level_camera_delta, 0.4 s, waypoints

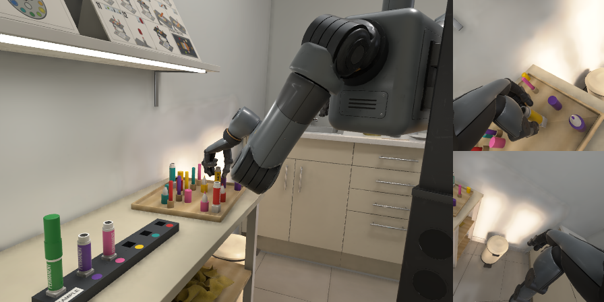R 446 76 1306, 0 100 0, -70 0 71, 96, tips 17 -13 122, 29 106 123, 6 107 125, -18 107 121. L -19 283 1092, 0 100 0, 85 0 -52, 32, tips 17 -22 123, 26 -71 125, 6 -71 124, -13 -40 66. Base. Camera 358, 1 18 98, 100 -4 0

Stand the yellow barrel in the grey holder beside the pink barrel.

L501500499500499499489t500495500i500507500m500507500r500500500 B500500500
